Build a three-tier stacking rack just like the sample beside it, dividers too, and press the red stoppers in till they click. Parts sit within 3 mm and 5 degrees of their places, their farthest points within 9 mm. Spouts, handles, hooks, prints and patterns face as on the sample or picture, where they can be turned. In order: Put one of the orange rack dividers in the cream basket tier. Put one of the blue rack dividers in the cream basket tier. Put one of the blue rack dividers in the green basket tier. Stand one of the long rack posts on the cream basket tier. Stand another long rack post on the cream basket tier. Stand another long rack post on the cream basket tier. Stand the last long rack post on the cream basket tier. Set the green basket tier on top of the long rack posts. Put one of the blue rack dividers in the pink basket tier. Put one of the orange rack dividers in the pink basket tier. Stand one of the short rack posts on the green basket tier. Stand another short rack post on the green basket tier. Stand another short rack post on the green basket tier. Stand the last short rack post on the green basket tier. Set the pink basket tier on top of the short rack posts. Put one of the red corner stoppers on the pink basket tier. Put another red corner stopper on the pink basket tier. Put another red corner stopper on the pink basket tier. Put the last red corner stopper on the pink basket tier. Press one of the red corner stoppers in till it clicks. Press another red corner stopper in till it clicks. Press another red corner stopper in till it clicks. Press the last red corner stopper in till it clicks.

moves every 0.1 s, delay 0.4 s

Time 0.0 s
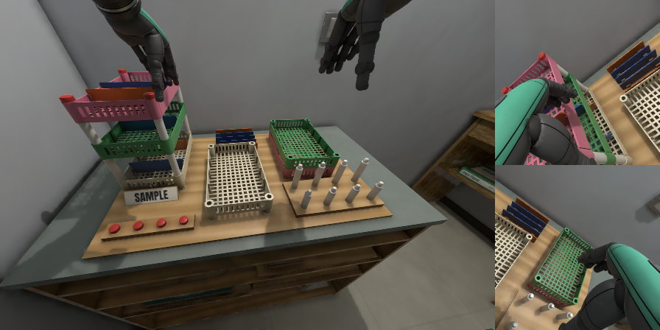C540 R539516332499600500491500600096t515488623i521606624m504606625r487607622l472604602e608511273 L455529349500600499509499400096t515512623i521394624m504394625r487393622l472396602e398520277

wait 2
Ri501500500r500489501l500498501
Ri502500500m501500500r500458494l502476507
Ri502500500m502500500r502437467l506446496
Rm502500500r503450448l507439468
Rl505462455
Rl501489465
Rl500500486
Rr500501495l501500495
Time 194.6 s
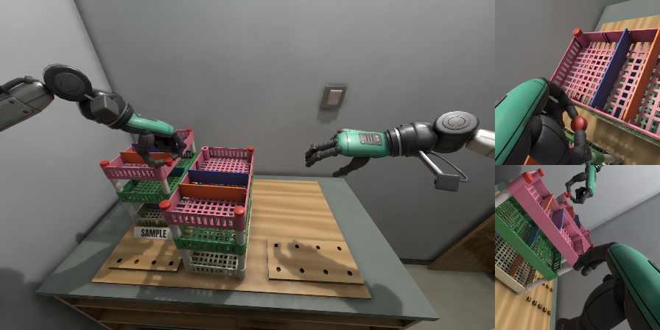C534 R549563340466585541409459509070t515504624i523589625m506589625r490541566l479539559e625534246 L451560345500600498431499428008t518469606i518438608m506455563r490457556l478458551e383539268

L518504551
L513510536t500494497
L507515521
L501512509
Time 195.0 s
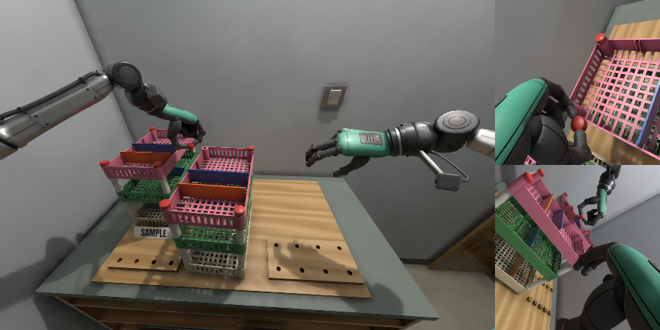C534 R549562340466585541409459509070t515504624i523589625m506589625r490541566l479539559e625534246 L459560366500600498431499428008t518470607i518438608m506455563r490457556l478458551e399538284

hold
hold
hold
hold
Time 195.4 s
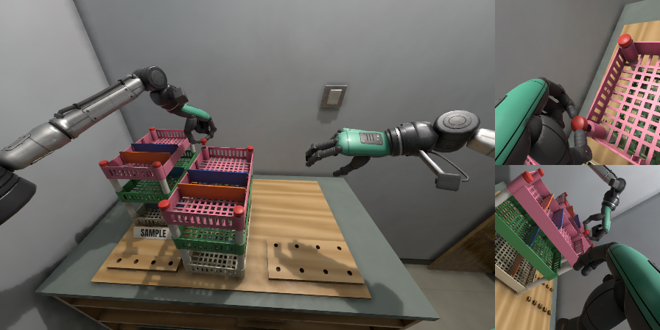C534 R549562340466585541409459509070t515504624i523589625m506589625r490541566l479539559e625534246 L463564377500600499431499428008t518470607i518438608m506455563r490457556l478458551e408538290

L500504500
L500508499
L500510499
L500509499
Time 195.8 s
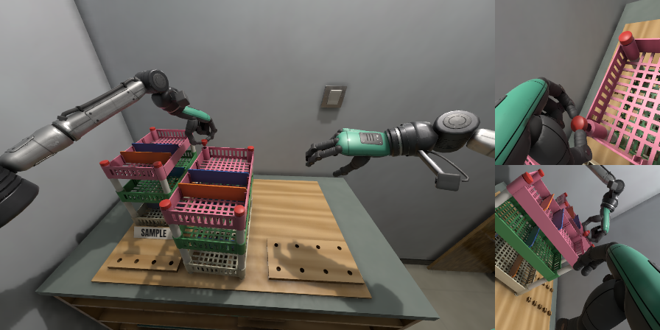C534 R549562340466585541409459509070t515504624i523589625m506589625r490541566l479539559e625534246 L463565377500600499431500428008t518470607i518438608m506455563r490457556l478458551e408538289

L500506500
L500503500
hold
hold
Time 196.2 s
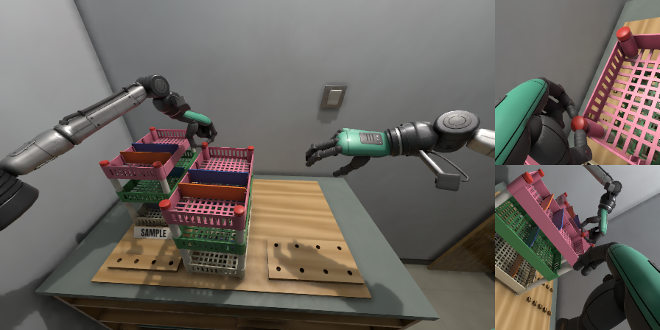C534 R549562340466585541409459509070t515504624i523589625m506589625r490541566l479539559e625534246 L463568377500600499431500428008t518470607i518438608m506455563r490457556l478458551e407540289

hold
Lt500497499i501505498
Lt499500500i500501500
Lt500501500i500499500
Lt500502500i500498500
Lt500503500i500498500
Lt500503500i500497500
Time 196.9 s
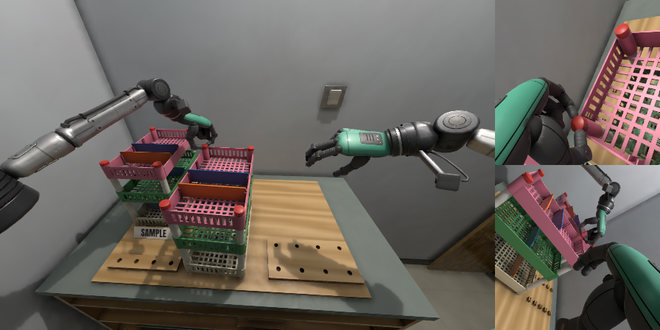C534 R549562340466585541409459509070t515504624i523589625m506589625r490541566l479539559e625534246 L463569377500600499431500428008t518470607i518438608m506455563r490457556l478458551e407541289

Lt500503500i500497500
Lt499501500i499497500m500501505r500502503l500501504
Lm500502507r500502506l500501503
Lm500502508r500501504l501502506
L500498500t500503499i500497499m500500506r500500502l500501503
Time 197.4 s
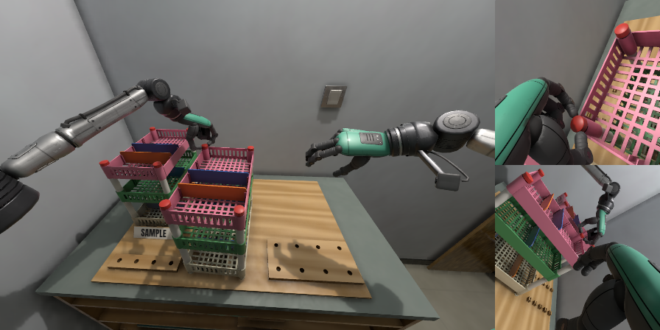C534 R549562340466585541409459509070t515504624i523589625m506589625r490541566l479539559e625534246 L463569377500600499431500428014t518473607i518434608m506455563r490457556l478458551e407541289

L500496500i500497499m500500504r500500502l500500503
L500489500t500502500l500500502
L500480500m500500501r500500502
L500472500r500500502e503484500
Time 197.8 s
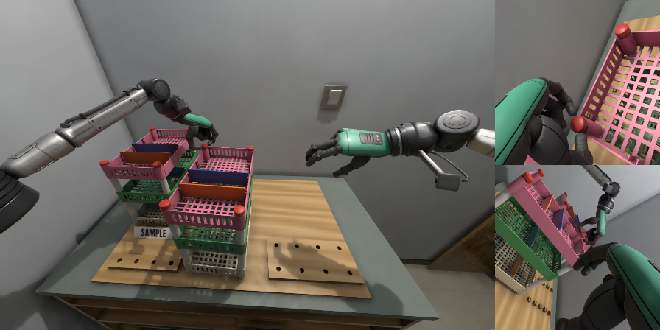C534 R549562340466585541409459509070t515504624i523589625m506589625r490541566l479539559e625534246 L463569377500600499431500428015t517475607i517432608m506457572r490459561l478461556e407541289

L500469499r500500502l501500501
L500475499r500500502
L500487499
Lr500501501l500500501
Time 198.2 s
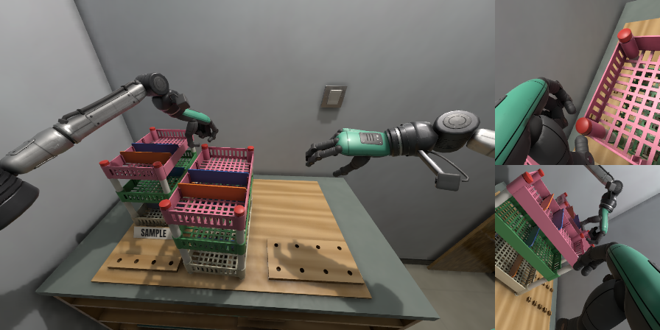C534 R549562340466585541409459509070t515504624i523589625m506589625r490541566l479539559e625534246 L463563377500600500431500428019t517477606i517429607m506457574r490459563l478461558e408537290

Lr500501501
hold
hold
Lt513493503i499492504m500500506r500500501
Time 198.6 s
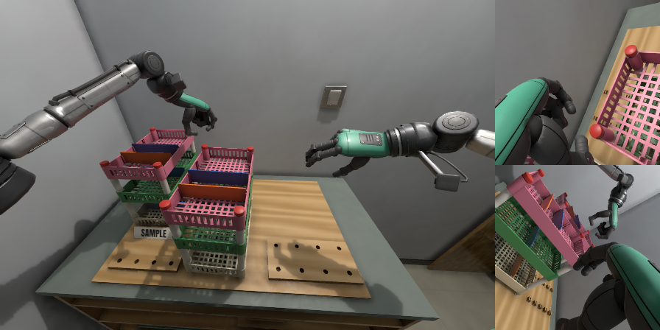C534 R549563340466585541409459509070t515504624i523589625m506589625r490541566l479539559e625534246 L463555377500600500431500428019t517477607i517429607m506456574r490459565l479461559e409534290

Lt536475500i500471510m499490532r500500517l500501506
Lt547456489i504446501m497447551r496473548l497494527
Lt536444474i507444489m498403528r493421546l487459543
Lt507443467i508459481m500403493r493402515l479424523
Lt490460474i506484489r496425483l484426497
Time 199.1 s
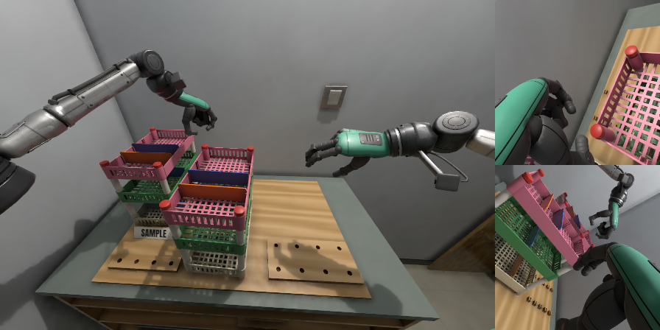C534 R549563340466585541409459509070t515504624i523589625m506589625r490541566l479539559e625534246 L463556377500600500431500428018t525473609i517424610m506457578r490460567l478461560e409534290

Lt489483490i504494494m501487490r500477488l496458483
Lt496501503i498509509m500508506r500497497l501491493
Lt496514511i491537525m499544520r501525514l501505504
L500500500t488528513i490570528m500587502r504567510l507540515
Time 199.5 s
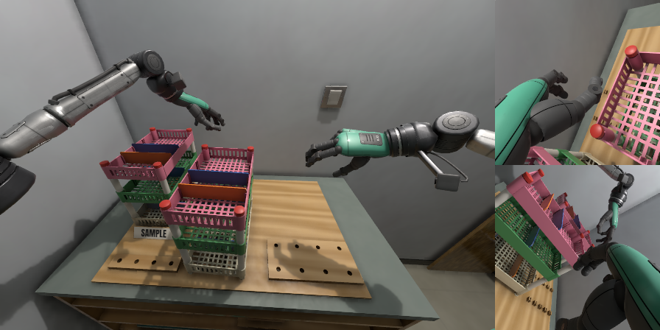C534 R549563340466585541409459509070t515504624i523589625m506589625r490541566l479539559e625534246 L463556377500600499431500428032t565402576i525360600m504351607r483366608l459392598e409534290

Lt476539507i495574515m502590465r507590475l515572495
Lt469542495i500555501m502557454r506567450l516567469
Lt477528493r503528456l505538460
Lt486517495r501504482l504510475
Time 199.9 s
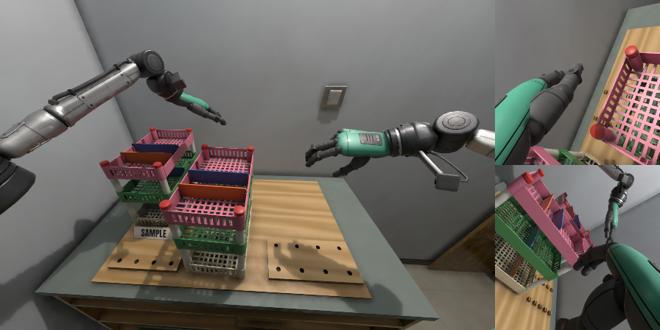C534 R549563340466585541409459509070t515504624i523589625m506589625r490541566l479539559e625534246 L463556377500600499431500428000t555412586i517395624m504400625r484393619l462394599e409534290

Li501503499m500501494r500501494l503501492
L500500500501500499500t498503499m500500495r500499496l501500495
L500503500503500498500t498501499i500502499l501499496
L500507499505500497500l501499497
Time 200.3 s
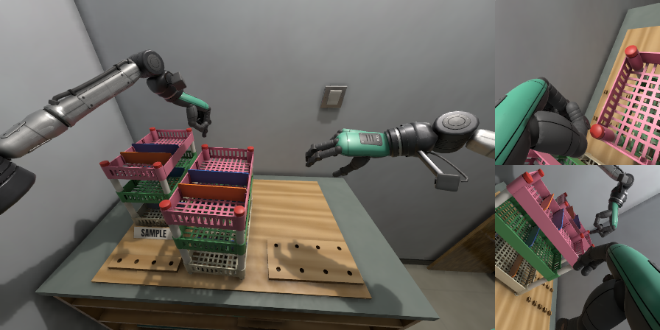C534 R549563340466585541409459509070t515504624i523589625m506589625r490541566l479539559e625534246 L463556377500600499431500428000t527452582i517448626m506456580r490460571l476462567e409534290

L499512498508500495500i500501500
L499515497510500494500
L499515497509500495500
L500512498505500496500
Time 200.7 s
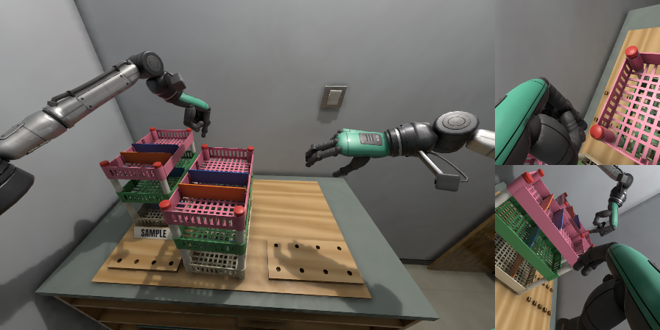C534 R549563340466585541409459509070t515504624i523589625m506589625r490541566l479539559e625534246 L463557377502600503431504428000t521455581i517452624m506457575r490459566l477461560e407536289

L500511500502500498500
L500512501
L500517501
L500520502
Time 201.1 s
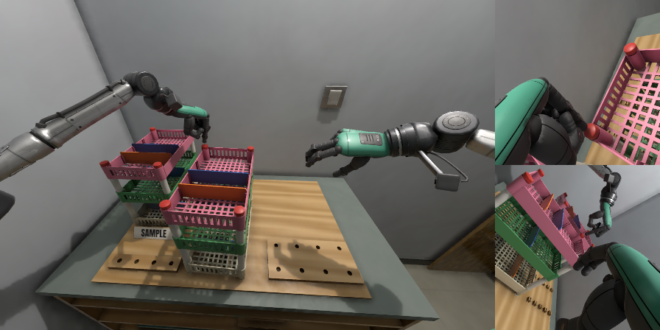C534 R549563340466585541409459509070t515504624i523589625m506589625r490541566l479539559e625534246 L463562376509599514432517429000t521455580i517452625m506457575r490459566l478461560e400542285

L499520502
Li500499500
hold
Li499498501
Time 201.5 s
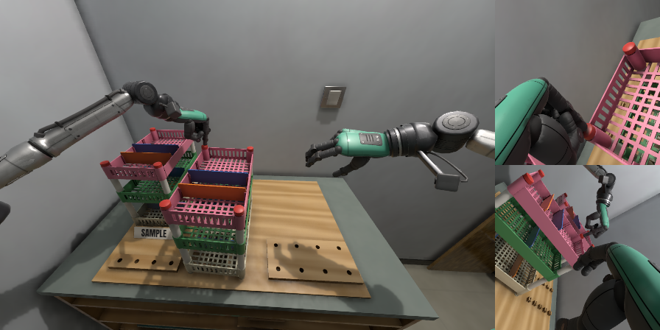C534 R549563340466585541409459509070t515504624i523589625m506589625r490541566l479539559e625534247 L463563377511598517432520429000t521455580i517453624m506457575r490459566l478461560e399544285

L499519501i500499500
L499514501
L499504501
L507494501
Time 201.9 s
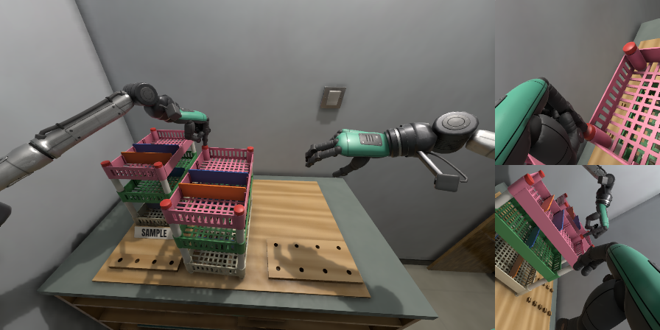C534 R549563340466585541409459509070t515504624i523589625m506589625r490541566l479539559e625534247 L463563377511598517432520429000t521456580i517454624m506457575r490459566l478461560e399544285

L521485499i499498501
L538481496i499498501e516486511
L549487493e520487513
L555495492
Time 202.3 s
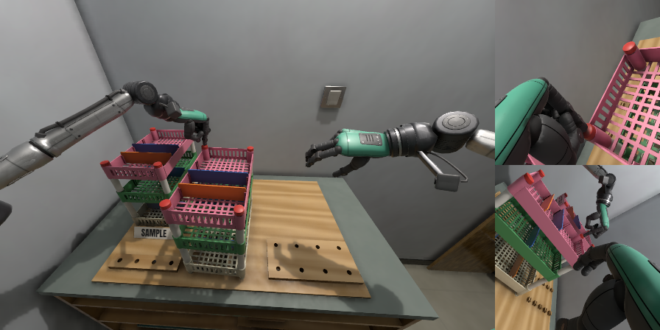C534 R549563340466585541409459509070t515504624i523589625m506589625r490541566l479539559e625534246 L464563377510598515432518429000t521456580i518454624m506457575r490459566l478461560e400543285

L556499493
L553500494
L547502495
L534507496
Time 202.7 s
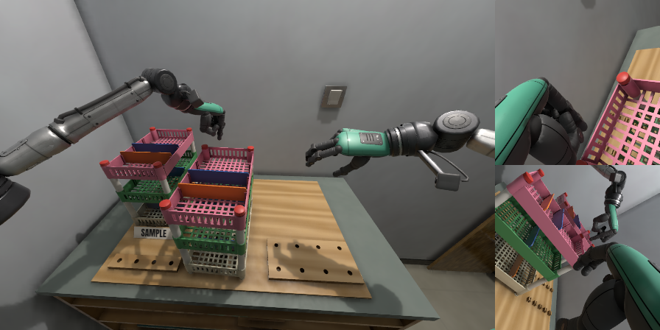C534 R549562340466585541409459509070t515504624i523589625m506589625r490541566l479539559e625534246 L482558374510598514432517429000t521455580i517452624m506457575r490459566l478461560e408539290

L517513498
L504517499
L499516501
L499514501e496503498
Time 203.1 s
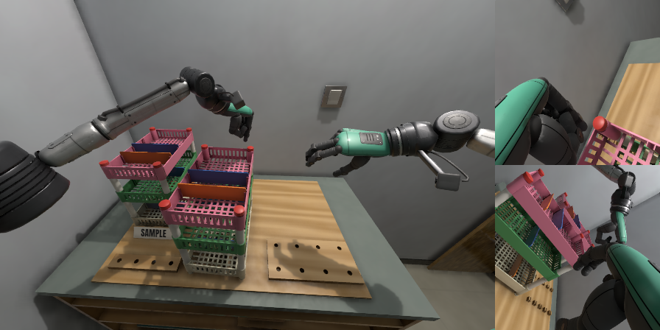C534 R549562340466585541409459509070t515504624i523589625m506589625r490541566l479539559e625534246 L501559372510599514432517429000t521455580i517452625m506457575r490459566l478461560e418538294

L499518502e498504499
L498519502
R500501502
hold
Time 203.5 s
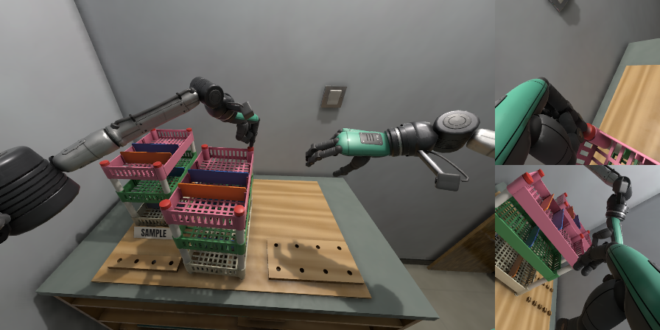C534 R549562340466585541409459509070t515504624i523589625m506589625r490541566l479539559e625534247 L502563372511598515432519429000t521455580i517451625m506457575r490459566l478461560e418540295

Li500501500
hold
L498517502
L498508502
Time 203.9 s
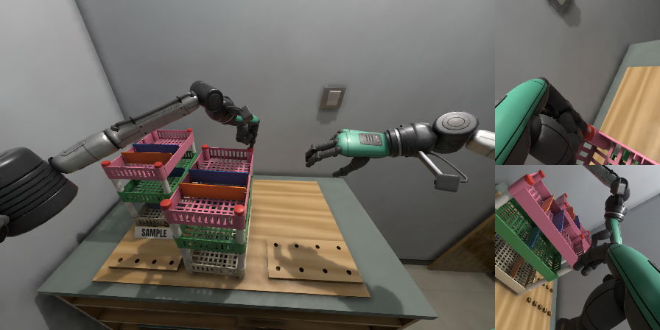C534 R549563340466585541409459509070t515504624i523589625m506589625r490541566l479539559e625534247 L502563373512598516432520430000t521455580i517452625m506457575r490459566l478461560e418540295

L497498500i500499500
L496489487499503502500
L495482471500507501500
L495483456500510500500
L494491448500512500500i500498501
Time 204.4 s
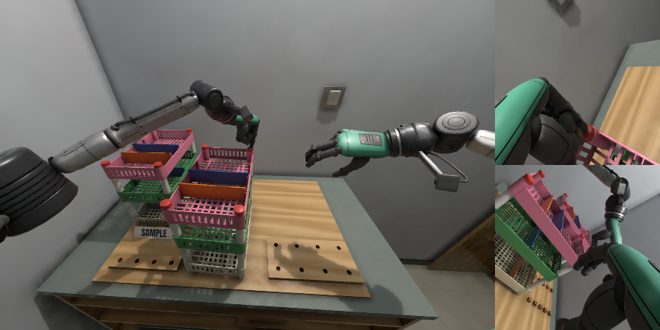C534 R549563340466585541409459509070t515504624i523589625m506589625r490541566l479539559e625534247 L502563373511598515432519429000t521456580i517452625m506457575r490459566l478461560e418540295

L494498444499513500500e470504484
L494500445499513500500e470503482
L494500445499513500500
L494499445499513500500
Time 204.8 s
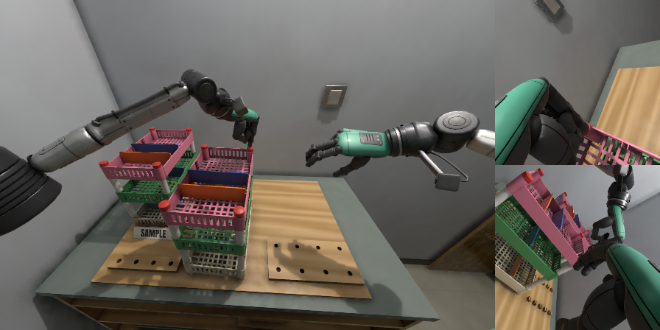C534 R549563340466585541409459509070t515504624i523589625m506589625r490541566l479539559e625534246 L500558360511598514425518436000t521456580i518454624m506457575r490459566l478461560e409540290

L494499444499513501500
L494499444499513500500
L495499445499513500500e482501483
L495501449499513500500e483501483
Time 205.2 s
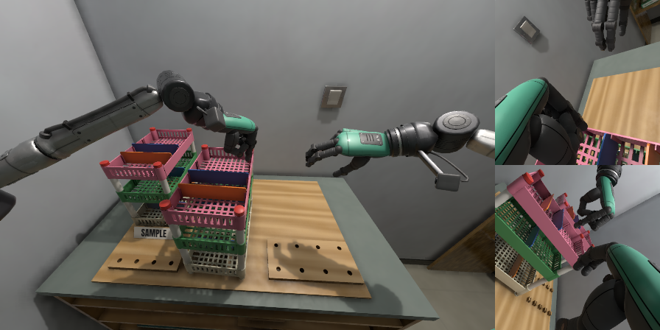C534 R549563340466585541409459509070t515504624i523589625m506589625r490541566l479539559e625534246 L498558337514598512415518450000t521456580i518452625m506457575r490459566l478461560e398541283

L496507463499510500500
L498514478499506500500
L499516491
L500515497
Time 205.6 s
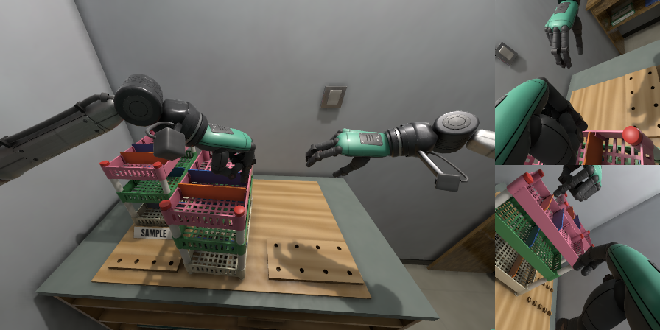C534 R549563340466585541409459509070t515504624i523589625m506589625r490541566l479539559e625534246 L496557315515598510408518466000t521456580i518452625m506457575r490459566l478461560e390542276

L500513501
L500515501
L499515501
Li499500500
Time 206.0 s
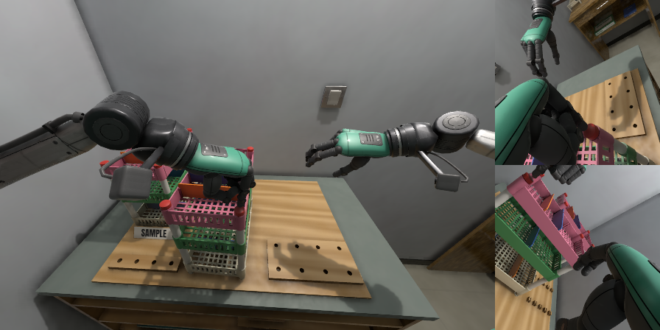C534 R549563340466585541409459509070t515504624i523589625m506589625r490541566l479539559e625534246 L495562307516598508406518473000t521456580i518452625m506457575r490459566l478461560e387545273

hold
hold
hold
L498503502
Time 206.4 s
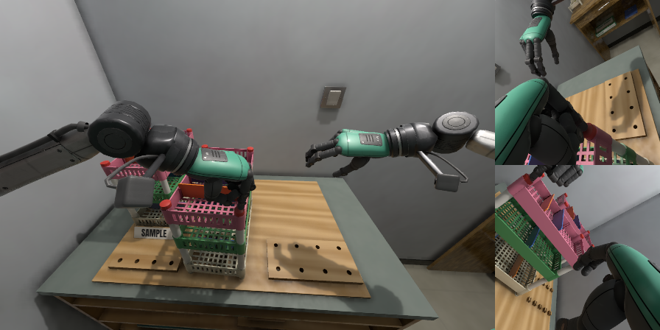C534 R549563340466585541409459509070t515504624i523589625m506589625r490541566l479539559e625534247 L495563308518598509406519473000t521456580i517452625m506457575r490459566l478461560e387546274

L495493502
L479486504
L461483504
L447489503
L442495503e474495456
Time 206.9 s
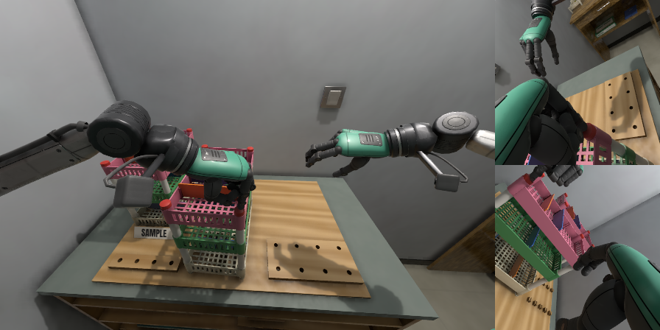C534 R549563340466585541409459509070t515504624i523589625m506589625r490541566l479539559e625534247 L495563307517598508406518473000t521455580i517451625m506457575r490459566l478461560e387545273

L440499505
L443500506
L456507505
L470512503
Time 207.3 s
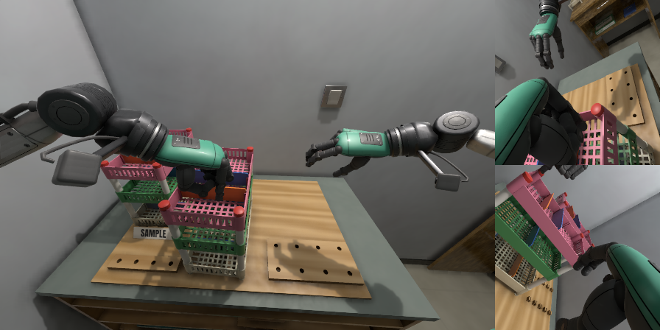C534 R549563340466585541409459509070t515504624i523589625m506589625r490541566l479539559e625534246 L479558309516598508406518472000t521455580i517452625m506457575r490459566l478461560e378544259

L485515502
L495515501
L500514501
L500515501i500501500
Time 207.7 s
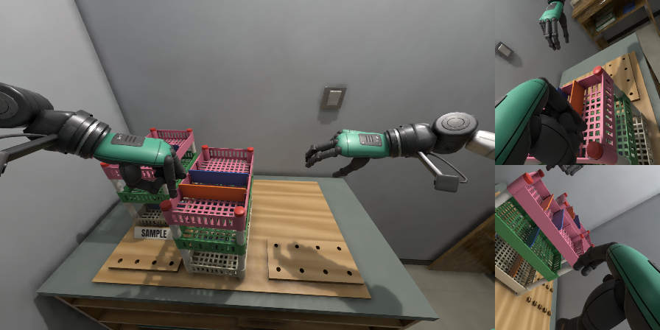C534 R549563340466585541409459509070t515504624i523589625m506589625r490541566l479539559e625534246 L459560311517598508406518472000t521455580i517452625m506457575r490459566l478461560e372543245

L499515501
hold
hold
L499506501
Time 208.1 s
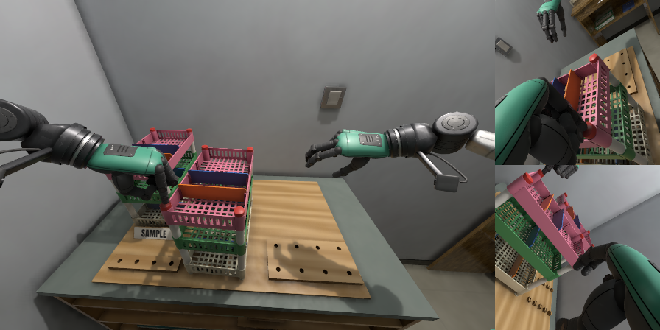C534 R549563340466585541409459509070t515504624i523589625m506589625r490541566l479539559e625534247 L456563312517598509406519473000t521455580i517453624m506457575r490459566l478461560e371544244

L498496500i500499500
L494480497
L489464491
L480460481i500501500
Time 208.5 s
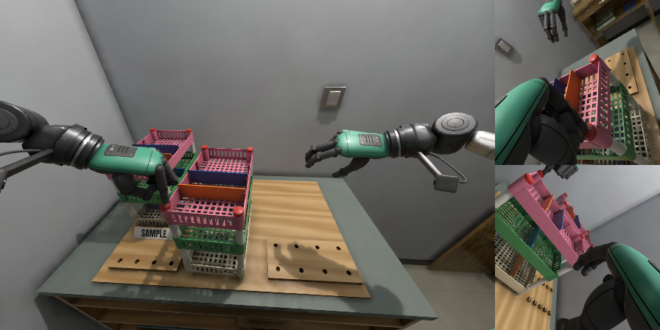C534 R549563340466585541409459509070t515504624i523589625m506589625r490541566l479539559e625534247 L456563312517598508406519473000t521455580i517452625m506457575r490459566l478461560e371544244

L473466473i500502500
L469471470i500501500
L469475472i500499500
L475480478
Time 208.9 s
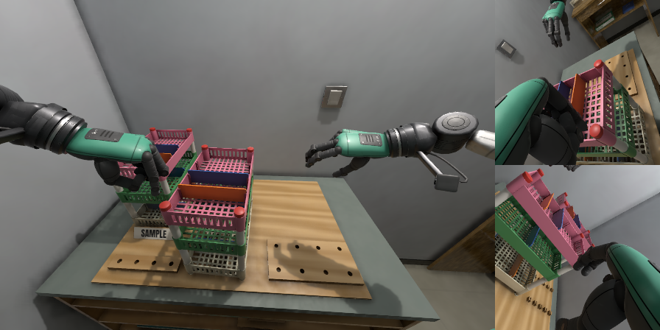C534 R549563340466585541409459509070t515504624i523589625m506589625r490541566l479539559e625534246 L450550307516598508406518472000t521455580i517452625m506457575r490459566l478461560e371541241

L483486484
L491492492
Li500498501
L500500500
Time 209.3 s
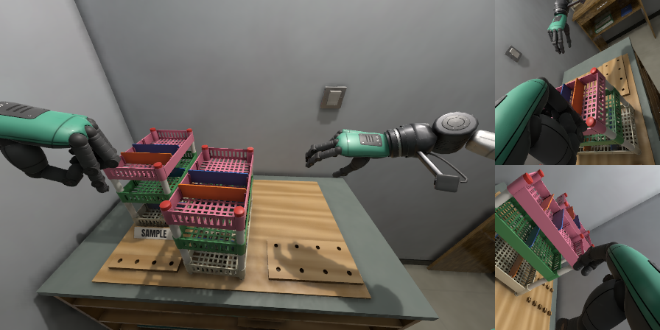C534 R549563340466585541409459509070t515504624i523589625m506589625r490541566l479539559e625534247 L440542298516598508406518472000t521456580i518454624m506457575r490459566l478461560e369536227

hold
hold
Lt500500502i499497501
Lt499502518i498483504m500499511r500501504l500501501
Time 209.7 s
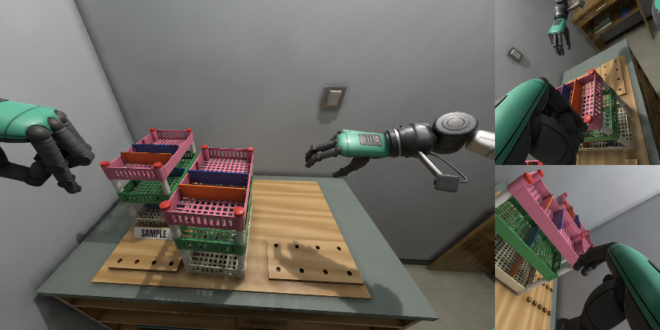C534 R549563340466585541409459509070t515504624i523589625m506589625r490541566l479539559e625534246 L437540295516598508406518472000t521456580i518453624m506457575r490459566l478461560e369535224

Lt497519538i500468504m499487533r500500524l501503514
Lt495542540i501451499m498456547r498474550l499490539
Lt496552524i503462498m498443537r497446550l494457546
Lt498535507i503478497m499451516r497437527l493437527
Lt499517498i503488497r500458505l496447503
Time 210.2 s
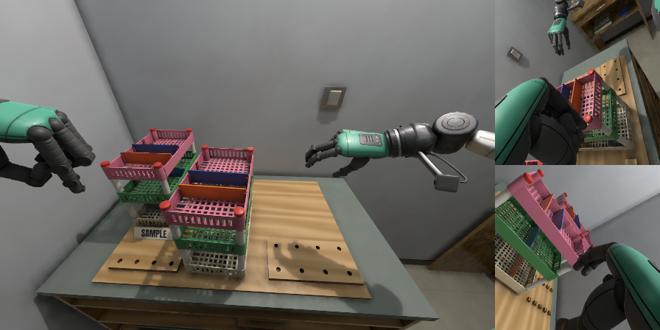C534 R549563340466585541409459509070t515504624i523589625m506589625r490541566l479539559e625534246 L438540295516598508405518472000t520458600i516437628m506455589r490461574l478463563e369535224

Lt499507498i502493498l500477495
Lr501494499l501492497
hold
Ll499497499
